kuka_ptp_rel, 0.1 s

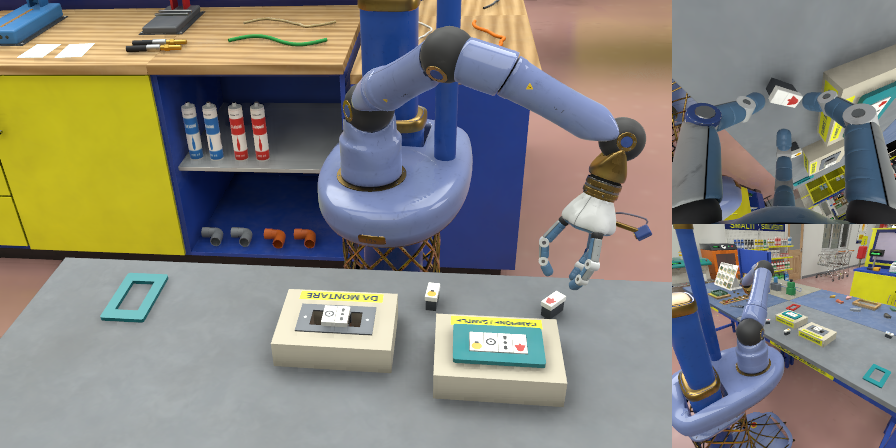R joints -39 51 42 80 -57 78 129, 387 430 74, 34 -25 -90, 74 -51 43, 45, tips 0 -31 147, 26 15 147, -26 15 146. Torso joints 531. Base. Camera 1475 352 847, -81 -25 -53, -27 96 -6

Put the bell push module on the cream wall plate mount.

PTP_REL {A1 0.03, A2 0.14, A3 -0.13, A4 0.21, A5 -0.12, A6 -0.31, A7 0.17}
GRIP(44.0)
SET_thumb({thumb_x 0.0, thumb_y 1.0, thumb_z 0.1})
SET_index({index_x -1.0, index_y -0.5, index_z 0.0})
